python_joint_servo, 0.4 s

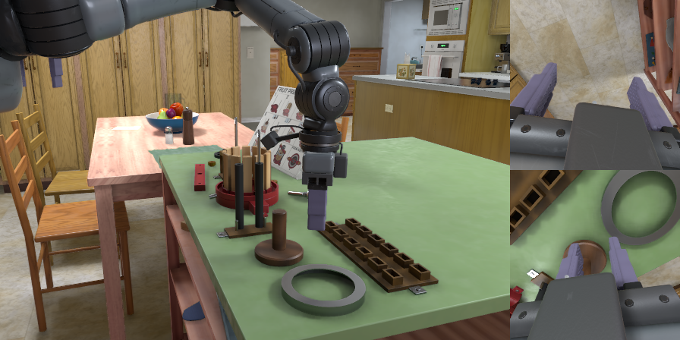R joints 109 35 102 109 62 7 -145, 110 -659 95, -1 0 -100, -100 -1 1, 36. L joints 156 7 -138 120 -29 42 -162, 387 63 298, 0 0 -100, 0 -100 0, 94. Torso joints 564. Base. Camera -613 -698 380, 94 19 -27, 20 -98 0
right.servo_j([1.906, 0.619, 1.783, 1.910, 1.091, 0.129, -2.539])
right.gripper.move(0.036)
left.servo_j([2.724, 0.124, -2.404, 2.098, -0.501, 0.737, -2.828])
left.gripper.move(0.094)
torso.move(0.564)
base.move(0.000, 0.000, 0.000)

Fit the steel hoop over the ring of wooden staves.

right.servo_j([1.829, 0.754, 1.903, 1.799, 1.030, 0.080, -2.533])
left.servo_j([2.724, 0.123, -2.404, 2.097, -0.501, 0.738, -2.828])
